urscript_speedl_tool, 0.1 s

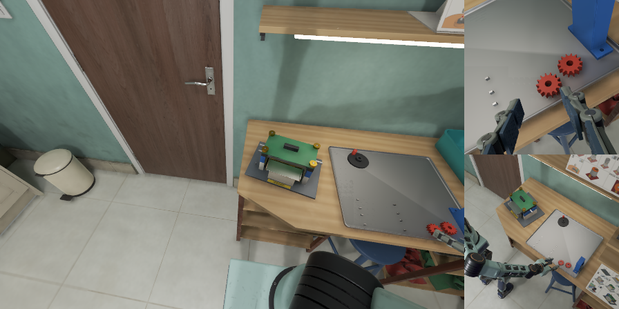R 706 656 188, 25 72 65, 91 4 -40, 53. Base. Camera 737, 0 77 64, 100 0 0

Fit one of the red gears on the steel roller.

speedl(in_tool([-0.011, 0.033, 0.023, 0.00, 0.05, -0.15]), a=5)
rq_move(158)
set_base([0.000, 0.000, 0.00])
